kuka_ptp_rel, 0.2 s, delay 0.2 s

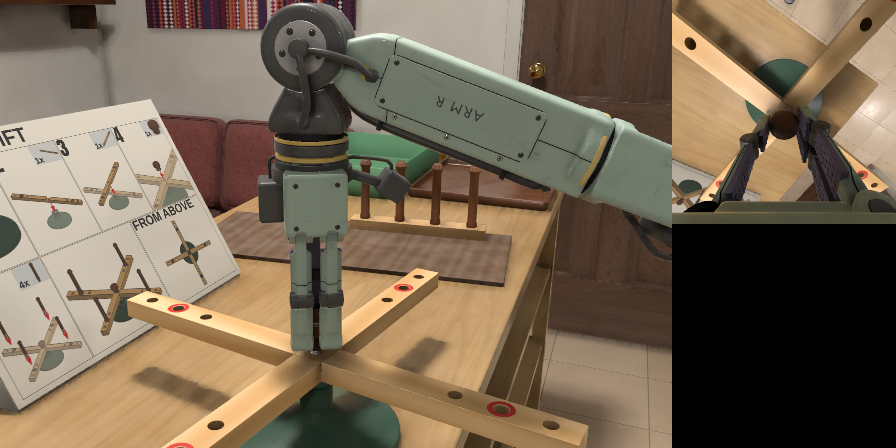R joints -89 106 76 57 83 110 163, 547 533 124, 0 0 -100, -72 70 0, 33. Torso joints 555. Base. Camera 172 966 400, 60 -74 -31, -78 -63 0

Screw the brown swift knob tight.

PTP_REL {A1 -0.03, A2 0.37, A3 0.89, A4 -0.27, A5 -0.75, A6 -0.51, A7 -24.21}
GRIP(48.1)
